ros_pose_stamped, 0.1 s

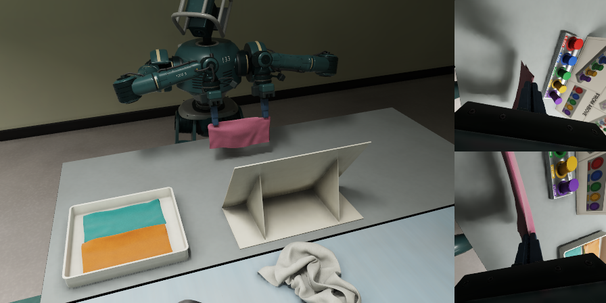R 381 -41 185, 26 2 -97, 96 6 26, 2. L 370 160 186, 25 1 -97, 97 6 26, 2. Base. Camera 1580 -243 807, -83 17 -53, 22 98 -2
right_pose: {position: {x: 0.3806, y: -0.0409, z: 0.1854}, orientation: {x: 0.677, y: 0.724, z: 0.095, w: 0.088}}
right_gripper: {position: 0.0024}
left_pose: {position: {x: 0.3698, y: 0.1596, z: 0.1862}, orientation: {x: 0.681, y: 0.721, z: 0.093, w: 0.089}}
left_gripper: {position: 0.0021}
base: {forward: 0.0000, left: 0.0000, turn_left: 0.000}

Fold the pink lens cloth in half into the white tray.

right_pose: {position: {x: 0.3805, y: -0.0414, z: 0.1855}, orientation: {x: 0.677, y: 0.724, z: 0.094, w: 0.090}}
right_gripper: {position: 0.0035}
left_pose: {position: {x: 0.3696, y: 0.1601, z: 0.1864}, orientation: {x: 0.681, y: 0.721, z: 0.094, w: 0.088}}
left_gripper: {position: 0.0000}
base: {forward: 0.0036, left: -0.0348, turn_left: -0.002}
